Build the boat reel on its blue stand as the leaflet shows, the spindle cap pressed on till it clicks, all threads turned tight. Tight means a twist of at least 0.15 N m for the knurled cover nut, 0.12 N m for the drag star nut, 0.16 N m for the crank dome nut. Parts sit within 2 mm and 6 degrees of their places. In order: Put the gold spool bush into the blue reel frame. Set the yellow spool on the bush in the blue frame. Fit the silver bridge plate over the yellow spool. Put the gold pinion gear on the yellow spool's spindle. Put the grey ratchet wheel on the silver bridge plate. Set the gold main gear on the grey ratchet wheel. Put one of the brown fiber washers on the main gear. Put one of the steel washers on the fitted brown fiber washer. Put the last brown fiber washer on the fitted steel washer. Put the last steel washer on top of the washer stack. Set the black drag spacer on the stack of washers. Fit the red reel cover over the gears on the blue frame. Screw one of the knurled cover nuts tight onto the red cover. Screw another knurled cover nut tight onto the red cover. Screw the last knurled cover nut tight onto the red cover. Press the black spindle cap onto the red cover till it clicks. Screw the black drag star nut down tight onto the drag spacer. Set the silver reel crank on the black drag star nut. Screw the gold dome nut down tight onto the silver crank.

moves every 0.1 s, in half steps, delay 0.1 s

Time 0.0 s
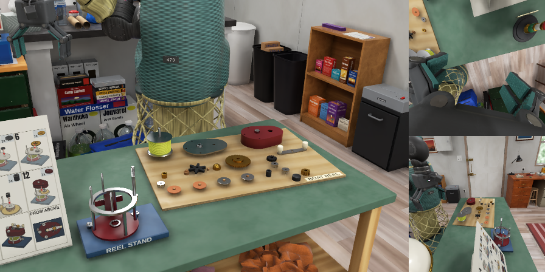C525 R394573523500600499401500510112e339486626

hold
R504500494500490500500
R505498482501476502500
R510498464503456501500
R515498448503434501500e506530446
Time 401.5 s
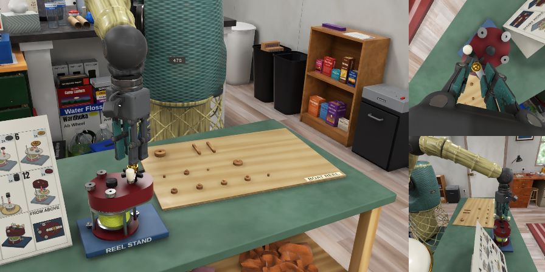C525 R461608455500600499414500552028e418506559

R503500501500394500500e457524489
R503504501500416500500
R500512500500444500500
R500522500500470500500
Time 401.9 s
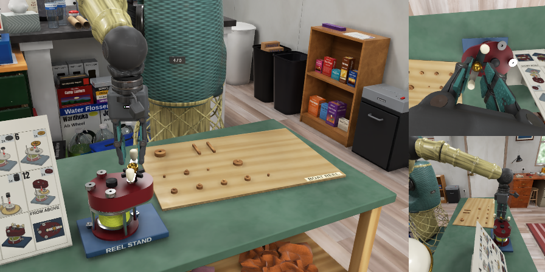C525 R461609455500600499402500482028e409511557

R503536501
R502532499
R500516500
hold
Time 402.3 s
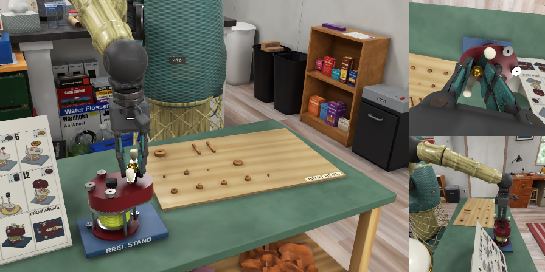C525 R461615455500600499403500477028e409514555

R501498502
R500500500500500500481
hold
hold
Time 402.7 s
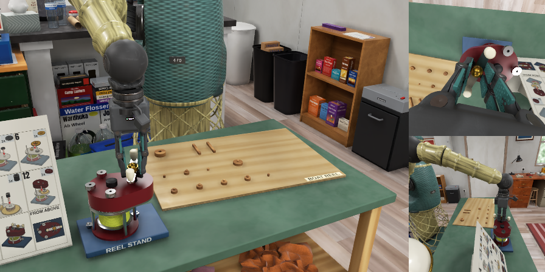C525 R461615455500600499403500478020e409514555

hold
R500500500498502501500
R500500500500526500500
R500500500500558500500e516490506
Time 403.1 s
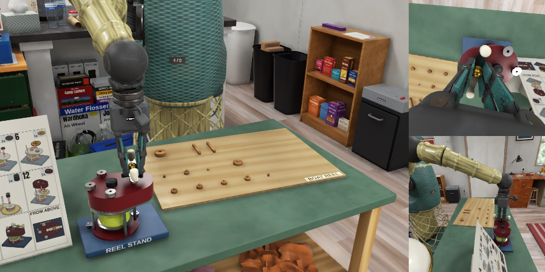C525 R461615455500600499402500480019e409514555

R498500501500576500500
R498500501500578500500
R498500501501578502500
R498500501501578502500e535484508
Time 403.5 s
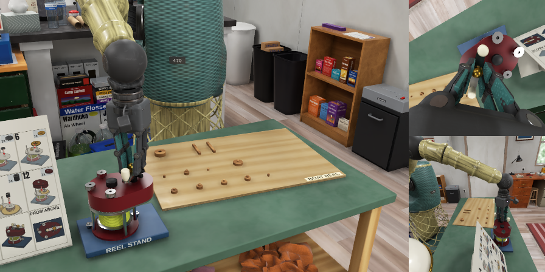C525 R461614455501600499405501533019e414511557

R498500501501574502500
R498500501501564502500
R500500500500494500500
hold
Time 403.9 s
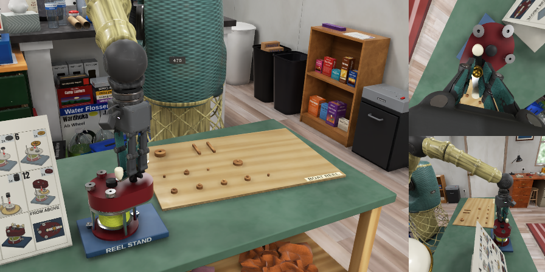C525 R462614455500600499429501571019e421508558

hold
hold
hold
R500500500500500500510
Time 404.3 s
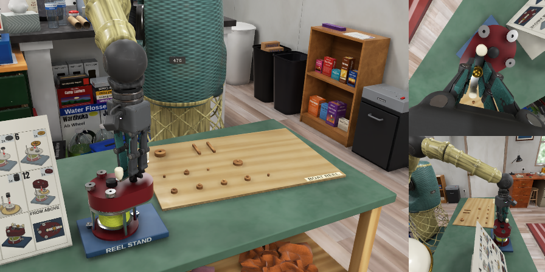C525 R462614455500600499420501560019e419509558

R500500500500500500506
hold
hold
hold
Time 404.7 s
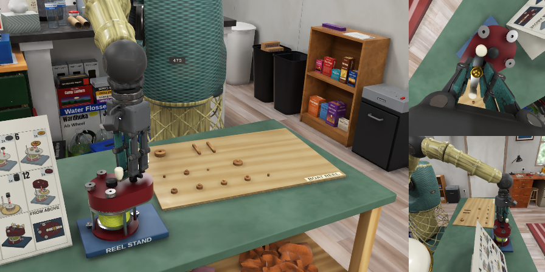C525 R461614455500600499420501560025e419509558

R500490500
R500478500
R500456500
R501436502e493476514
R501416502e493470519
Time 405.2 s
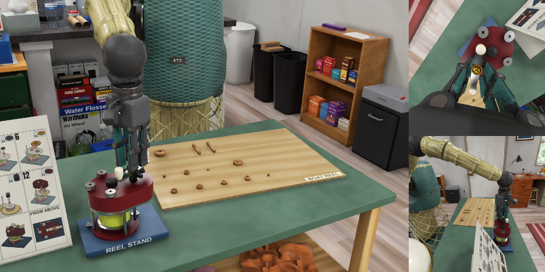C525 R461610455500600499420501560025e419507559

R500408500e497470521
R502408499e500472520
R502418499e501476517
R500440500e502484513
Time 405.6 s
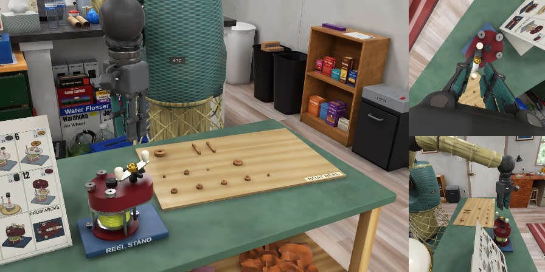C525 R461591455501600499420501560025e418501563

R500462500
R500484500
hold
hold
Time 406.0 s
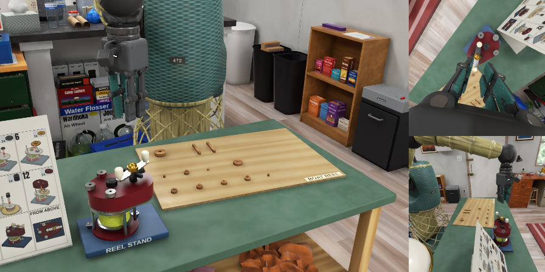C525 R461582455500600499420501560025e418498565

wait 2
R498508496
R496520491500498500500
R490542483500494500500
R486560476498490501504
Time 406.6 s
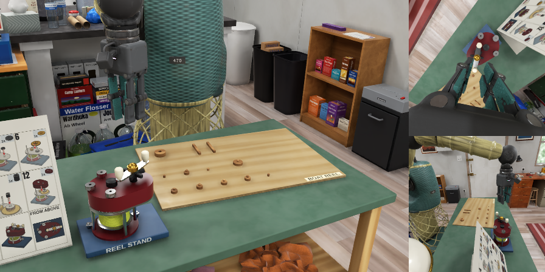C525 R461585453500600499420501560025e418501563

R484574470498490501500
R483578468500488500505
R484570470500490500500
R486560476498492501500e493542477
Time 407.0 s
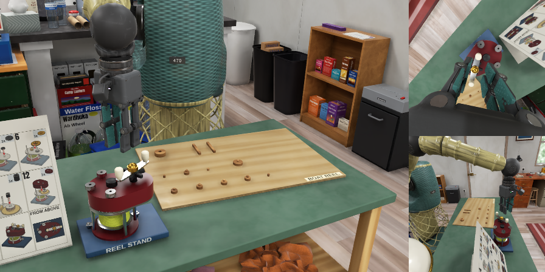C525 R457601447500600500415500553030e418512556

R492546488e494528483
R497536499e498516490
R500528500e500510496
R503524501e500510496
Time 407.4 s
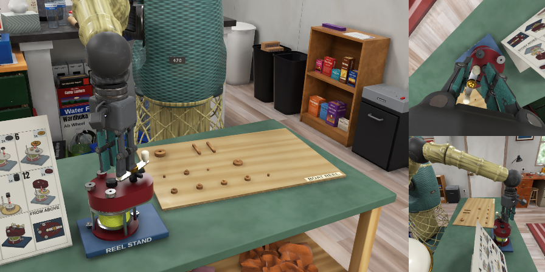C525 R455609445500600499414500551030e417516554

R501514502
hold
R500496500
R502498499500500500476
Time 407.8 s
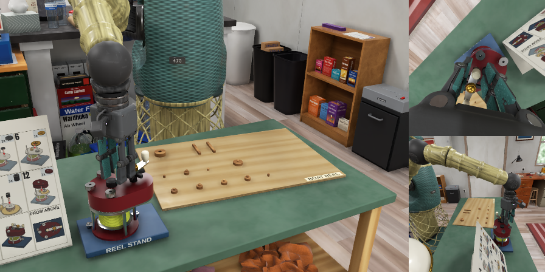C525 R455613445500600499414500551030e417517553

hold
hold
hold
hold
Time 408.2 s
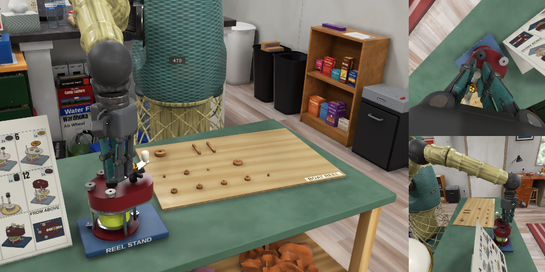C525 R456613445500600499414500551014e417517553

hold
R497498499500502500500
R496498500500506500500
R495498503500512500500
R491498504498518501500
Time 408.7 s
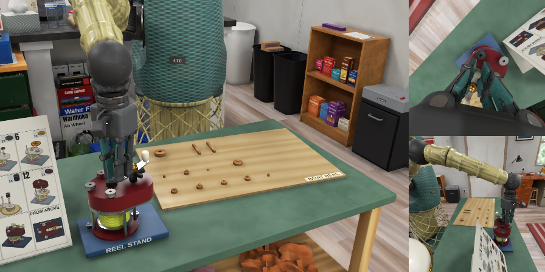C525 R456613445500600499415500552014e417517553

R489498505499524503500
R488498508501526502500
R486498509501528502500
R487498510501528502500
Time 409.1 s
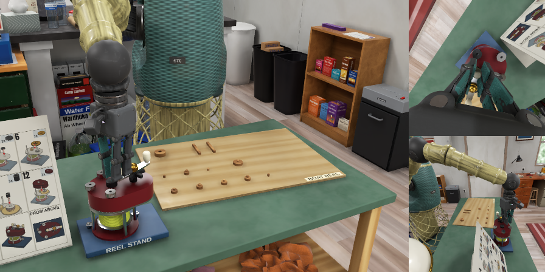C525 R454613446500600499425501566014e418514555

R487498510501528502500
R487498510503526501500
R488498512503526501500
R488498512501528502500
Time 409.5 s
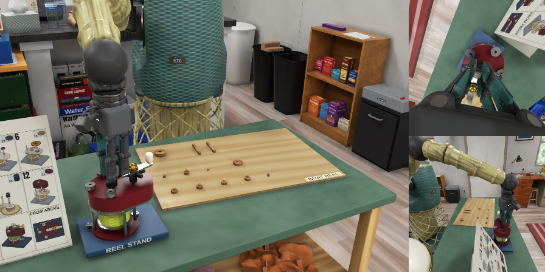C525 R453613447500600499438501578014e419512556

R489498514501528502500e499488507
R489498514501526502500
R491498513503520501500
R494498510503510501500
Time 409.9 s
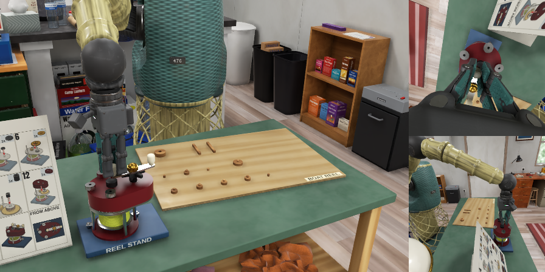C525 R452613449500600498456502590014e419509557

R494498507
hold
hold
R494498507503502501500
R494498507503506501500
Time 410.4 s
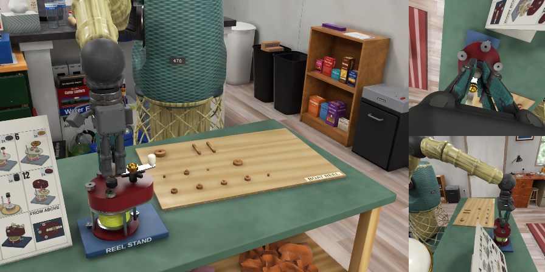C525 R451613449500600498459502591014e419509558

R494498510501510502500
R494498510501510502500
R494498510503508501500
hold
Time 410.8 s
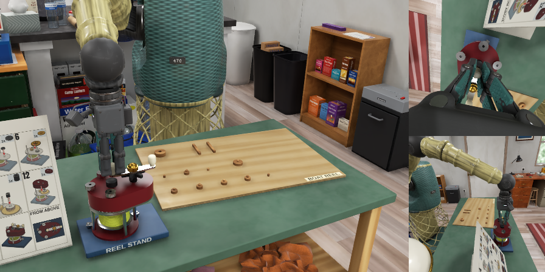C525 R451613450500600498464502593014e420508558

hold
R497498504
R499498503501500502516
hold
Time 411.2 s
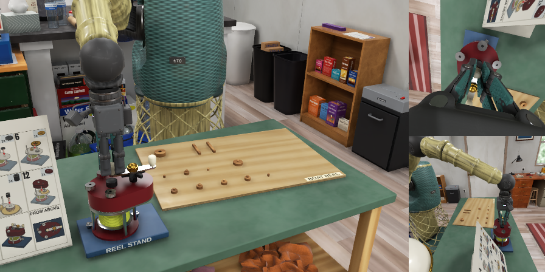C525 R451613450500600498466502594014e420508558

hold
R500500500
R500500500
R500490500
